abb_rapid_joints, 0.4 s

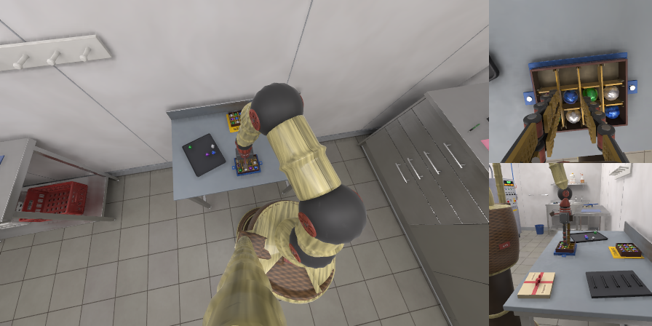R joints -40 21 48 95 -1 17 20, 385 294 54, -1 -1 -100, 35 -94 1, 34. Torso joints 414. Base. Camera 32 210 999, 35 8 -93, 24 -97 0
MoveAbsJ [-39.7,20.8,47.5,95.3,-0.6,16.9,19.8], vmax, fine, tool0;
g_MoveTo 33.7;
Set_torso [414.0];
Set_base [0.0,0.0,0.0];

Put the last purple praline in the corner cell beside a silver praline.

MoveAbsJ [-44.1,23.2,44.4,90.9,-0.4,22.1,26.5], vmax, fine, tool0;
